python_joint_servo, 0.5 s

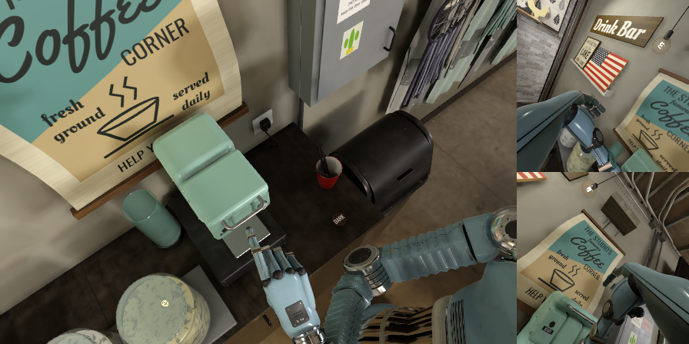R joints 60 -2 -39 89 -77 -115 46, 537 -64 452, 47 -65 -60, 32 -51 80, 73, tips 16 23 127, 16 156 128, 7 69 81, -9 63 71, -20 61 63. L joints 85 76 -5 102 87 -91 101, 437 189 742, 23 -90 -37, -96 -27 7, 108, tips 16 -23 126, 25 -155 127, 7 -155 127, -11 -156 122, -28 -156 103. Torso joints 702. Camera 446 111 1190, 15 -44 -88, -98 -16 -9
right.servo_j([1.054, -0.043, -0.685, 1.548, -1.336, -2.012, 0.800])
right.gripper.move(0.073)
right.move_thumb(0.016, 0.023, 0.127)
right.move_index(0.016, 0.156, 0.128)
right.move_middle(0.007, 0.069, 0.081)
right.move_ring(-0.009, 0.063, 0.071)
right.move_little(-0.020, 0.061, 0.063)
left.servo_j([1.485, 1.321, -0.084, 1.773, 1.512, -1.588, 1.768])
left.gripper.move(0.108)
left.move_thumb(0.016, -0.023, 0.126)
left.move_index(0.025, -0.155, 0.127)
left.move_middle(0.007, -0.155, 0.127)
left.move_ring(-0.011, -0.156, 0.122)
left.move_little(-0.028, -0.156, 0.103)
torso.move(0.702)

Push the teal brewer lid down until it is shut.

finish()
